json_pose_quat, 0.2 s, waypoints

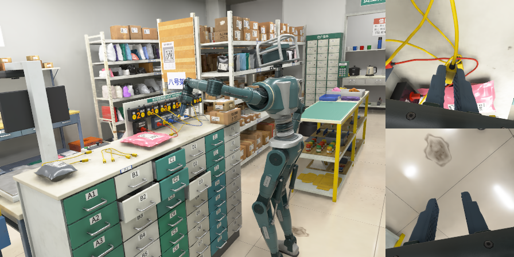R 92 -378 583, -1 -1 -100, 44 90 -1, 34. L 485 450 1167, 15 35 -93, -91 41 1, 13. Base. Camera -747 1786 1515, 63 -74 -24, -77 -64 -6
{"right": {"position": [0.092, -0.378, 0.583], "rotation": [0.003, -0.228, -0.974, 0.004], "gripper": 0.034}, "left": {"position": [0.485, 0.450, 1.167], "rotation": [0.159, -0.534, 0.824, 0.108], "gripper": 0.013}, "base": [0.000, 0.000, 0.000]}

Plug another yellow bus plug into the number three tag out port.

{"right": {"position": [0.093, -0.378, 0.584]}, "left": {"position": [0.527, 0.406, 1.193], "rotation": [0.181, -0.279, 0.942, 0.056], "gripper": 0.000}}
